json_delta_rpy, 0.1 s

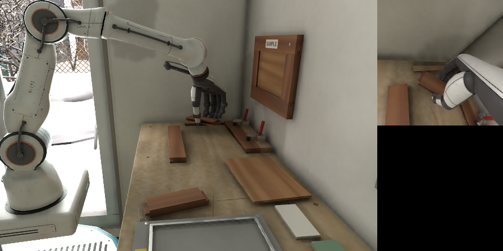R 638 171 60, -5 1 -100, 70 71 -2, 43, tips 22 36 176, 29 100 178, 5 99 178, -18 99 173, -39 96 155. Camera 383 -781 356, 19 93 -32, 98 -20 0

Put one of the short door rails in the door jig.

{"arm": {"position": {"x": 3.8, "y": 1.8, "z": 0.0}, "rotation": {"roll": 0.2, "pitch": -0.1, "yaw": 4.9}, "grip": 0.21}}
